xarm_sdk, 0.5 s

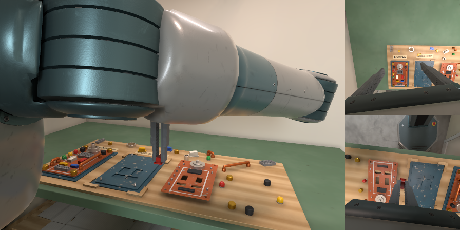R 453 -223 86, 0 -1 -100, 19 98 -1, 13. L 680 20 269, 0 0 -100, 0 -100 0, 128. Base. Camera -135 -332 328, 97 13 -20, 14 -99 3
right.set_servo_cartesian([452.7, -222.6, 85.6, -179.5, -0.1, 169.0])
right.set_gripper_position(89)
left.set_servo_cartesian([679.6, 20.0, 269.2, -179.8, 0.1, 0.0])
left.set_gripper_position(850)
base.move(0.0, 0.0, 0.0)

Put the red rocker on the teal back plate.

right.set_servo_cartesian([481.8, -148.0, 41.9, -180.0, -0.1, 171.4])
right.set_gripper_position(3)
left.set_servo_cartesian([679.7, 20.7, 269.2, -180.0, 0.1, 0.0])
